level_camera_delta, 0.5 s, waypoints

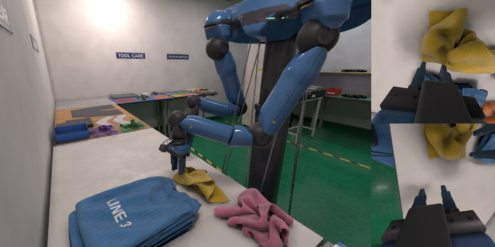R -1 390 890, -18 97 -17, -62 -24 -74, 40. L -35 428 721, -1 100 0, 67 1 -75, 37. Base. Camera 1278, 0 29 96, 100 1 0

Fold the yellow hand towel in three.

R510504517499495499497 L498533508500509499500 B500500500
